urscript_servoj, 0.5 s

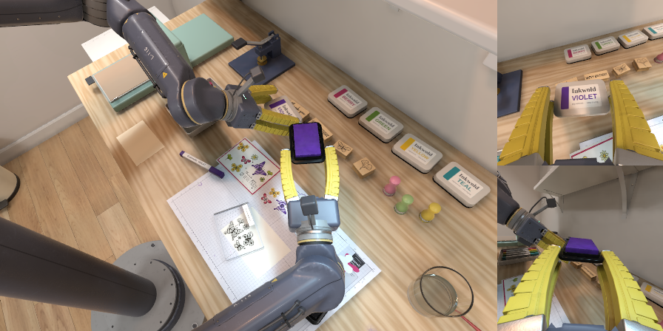R joints 31 15 -22 62 143 -70 101, 705 -69 145, 34 93 13, 94 -34 1, 64. L joints 64 25 -96 95 34 -88 -59, 719 97 97, 81 7 -58, 8 -100 0, 92. Camera 553 -367 671, 5 52 -85, 94 -33 -14
servoj([0.5379, 0.2657, -0.3803, 1.0797, 2.5036, -1.2241, 1.7680]) # right
rq_move(106) # right
servoj([1.1207, 0.4303, -1.6755, 1.6660, 0.5850, -1.5376, -1.0242]) # left
rq_move(41) # left

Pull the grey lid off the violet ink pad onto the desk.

servoj([0.5383, 0.2657, -0.3799, 1.0786, 2.5049, -1.2257, 1.7677]) # right
rq_move(128) # right
servoj([1.0175, 0.3338, -1.7009, 1.4477, 0.4614, -1.4891, -0.9309]) # left
rq_move(13) # left
